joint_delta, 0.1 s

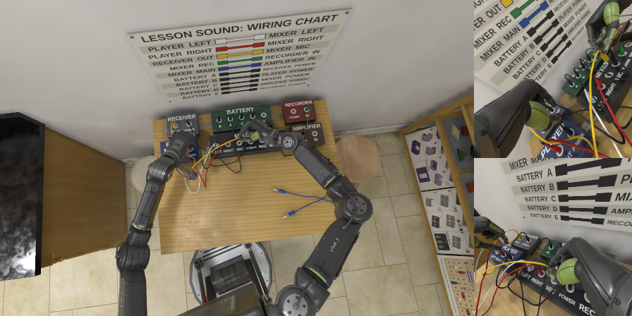R joints 72 63 -90 77 133 -28 1, 588 -304 960, 5 71 -70, 100 -8 0, 0, tips 15 40 124, 16 55 125, 7 45 65, -10 43 58, -22 41 53. L joints 57 -1 -48 60 39 -49 -1, 645 -109 961, 22 -20 -95, -70 65 -30, 6, tips 15 -31 125, 16 -62 125, 6 -44 75, -10 -40 66, -21 -39 59. Torso joints 467. Base. Camera 314 -173 1965, 20 -8 -98, -38 -93 0

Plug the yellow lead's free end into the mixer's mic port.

R444489560470576475442500t501506498i501494498m500500499r500500500l500500500 L500500500499500500500500t500500500i500500500m500500500r500500500l500500500 B500500500
